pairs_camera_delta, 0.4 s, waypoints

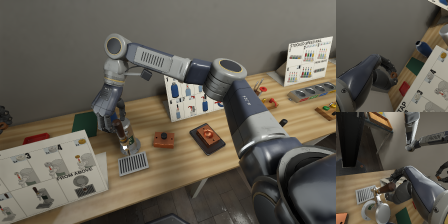R -173 38 504, 0 66 75, -45 67 -59, 36, tips 15 21 125, 24 72 125, 6 72 125, -10 40 66, -21 39 60. L -483 39 427, -21 42 88, -11 89 -45, 14, tips 15 -31 124, 24 -60 125, 7 -60 125, -10 -43 56, -22 -42 51. Base. Head -17 49. Camera 725, 0 -66 -75

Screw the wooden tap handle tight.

R: position x=-1 y=+0 z=-1 rotation rx=-0.1 ry=-13.5 rz=-16.1 grip=-24 thumb thumb_x=-1 thumb_y=+5 thumb_z=+0 index index_x=-1 index_y=-6 index_z=+0 middle middle_x=+0 middle_y=-5 middle_z=+0 little little_x=+0 little_y=+0 little_z=+0 | L: position x=+0 y=+0 z=-1 rotation rx=+0.1 ry=+0.0 rz=+0.0 grip=-14 thumb thumb_x=+1 thumb_y=-10 thumb_z=-3 index index_x=-1 index_y=+7 index_z=-2 middle middle_x=+0 middle_y=+3 middle_z=-1 ring ring_x=+0 ring_y=+0 ring_z=+0 little little_x=+1 little_y=+1 little_z=+1 | base forward=+0 left=+0 turn_left=+0.0 | head pan=+0.1 tilt=-0.1
